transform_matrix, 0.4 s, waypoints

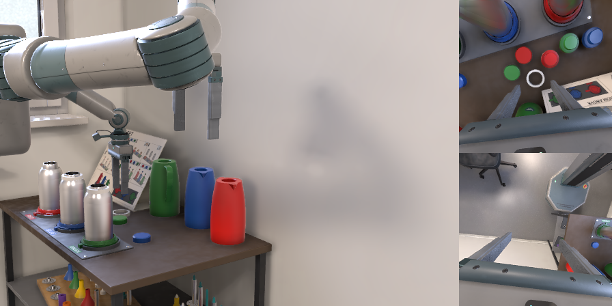R 398 -389 446, 0 0 -100, 0 100 0, 128. L 593 446 104, -1 0 -100, 8 100 0, 82. Base. Camera -243 -1421 626, 57 80 -19, 82 -58 2
right matrix: -1.000 -0.001 -0.002 0.398 -0.001 1.000 -0.004 -0.389 0.002 -0.004 -1.000 0.446; gripper: 0.128
left matrix: -0.996 0.084 -0.006 0.593 0.084 0.996 0.000 0.446 0.006 -0.001 -1.000 0.104; gripper: 0.082
base: 0.000 0.000 0.000

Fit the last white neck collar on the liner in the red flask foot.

right matrix: -1.000 -0.001 -0.002 0.397 -0.001 1.000 -0.003 -0.390 0.002 -0.003 -1.000 0.446
left matrix: -0.999 -0.035 0.003 0.594 -0.035 0.999 -0.001 0.446 -0.003 -0.001 -1.000 0.014
base: 0.000 0.000 -0.001
